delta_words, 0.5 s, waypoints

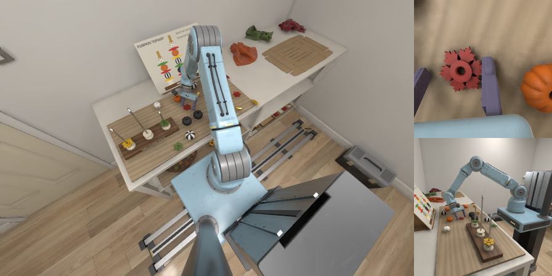R -148 676 587, -23 84 -49, -91 0 42, 66. Camera 703, 0 89 46, 100 0 0

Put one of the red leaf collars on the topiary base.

R right 0 tipaway 0 close 27
